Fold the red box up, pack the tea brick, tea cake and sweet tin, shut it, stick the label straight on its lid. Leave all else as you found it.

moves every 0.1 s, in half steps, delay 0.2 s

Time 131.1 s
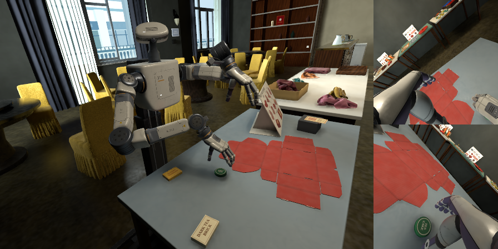C523 R531627438500600500594500467087t515495625i521597625m504597625r487598621l473597606e427588429 L553558445500600500425500566096t515512623i521394624m504394625r487393622l472396602e559544533

R498564498t500508499i500489500m500488500r500488500l499492499
R500536500t500509500i500488500m500488500r500488500l499494499
R500512500t500511500i500499500m500494500r500495500l499498499
Rt500501500i500499500m500501500r500495500l500496500
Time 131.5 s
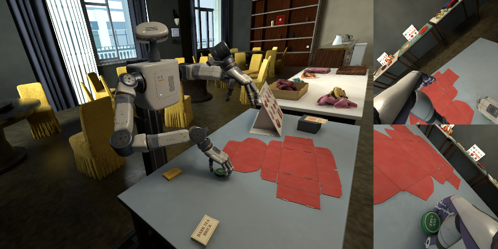C523 R530642437500600501594500467057t515509624i521581626m504580626r487581622l473580609e425592432 L553558444500600500425500566096t515512623i521394624m504394625r487393622l472396602e560544533

Rt501506499i500496499m500500499
R500502500t501510499i500491499m500498499
Rt501514499i499491499m500496499
hold
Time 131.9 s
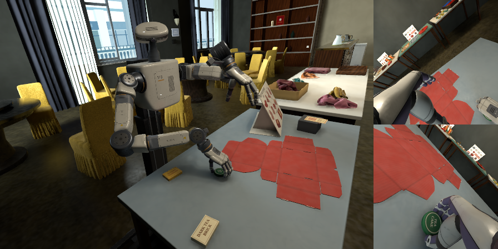C523 R530642437500600500594500467053t515511624i521579625m504578625r487574622l473576609e425593432 L553558445500600500425500566096t515512623i521394624m504394625r487393622l472396602e560544533

Rt501515499i499489499m501494500r500497500l500498500
hold
Rl500498500
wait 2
R500466500
R497432495500502500500
